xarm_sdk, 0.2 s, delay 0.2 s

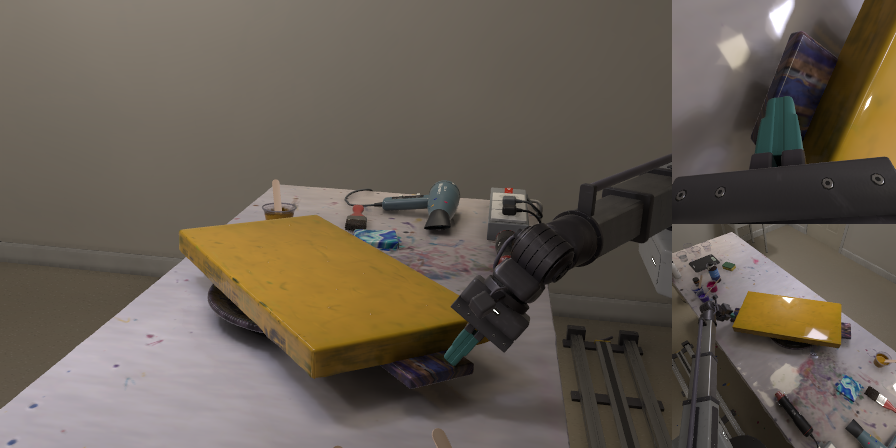R 492 661 81, 57 14 -81, 82 -17 55, 0. Base. Camera 440 1720 567, 20 -94 -28, -98 -22 3
arm.set_servo_cartesian([492.2, 661.1, 81.5, 145.8, -12.4, 86.6])
arm.set_gripper_position(0)
base.move(0.0, 0.0, 0.0)

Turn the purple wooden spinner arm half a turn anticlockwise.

arm.set_servo_cartesian([431.9, 572.1, 80.4, 145.6, -12.0, 86.5])
